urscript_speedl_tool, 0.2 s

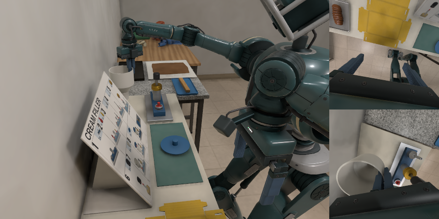R -157 378 1011, 0 100 1, 79 0 61, 4. L 172 331 320, 0 100 0, -12 -1 99, 110. Base. Camera 567, 0 50 86, 100 0 0

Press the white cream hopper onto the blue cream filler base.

speedl(in_tool([-0.147, 0.096, -0.113, 0.00, 0.00, 0.00]), a=5) # right
rq_move(254) # right
speedl(in_tool([0.000, 0.000, 0.000, 0.00, 0.00, 0.00]), a=5) # left
rq_move(0) # left
set_base([0.000, 0.000, 0.00])
